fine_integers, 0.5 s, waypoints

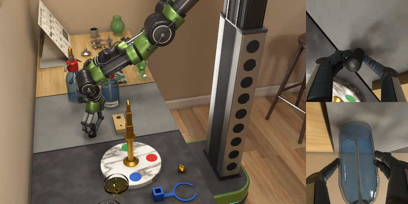R 668 -102 76, 74 32 -59, -40 92 0, 76, tips 0 -46 145, 12 47 146, -12 46 146. L 624 200 32, 21 21 -95, -68 -67 -30, 26, tips 0 22 144, 12 -21 146, -12 -21 146. Base. Camera 653 1363 951, -20 -80 -57, -97 24 0
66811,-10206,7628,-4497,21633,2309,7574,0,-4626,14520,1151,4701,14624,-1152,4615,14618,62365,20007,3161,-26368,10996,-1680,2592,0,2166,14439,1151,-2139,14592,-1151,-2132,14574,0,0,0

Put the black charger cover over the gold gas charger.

66750,-10204,7771,-4494,21615,2312,6093,0,-1655,14091,1151,2178,14268,-1151,2198,14276,62595,19268,6199,-26589,10410,-1579,1027,0,366,13839,1151,-739,14192,-1151,-732,14174,21,-22,-1
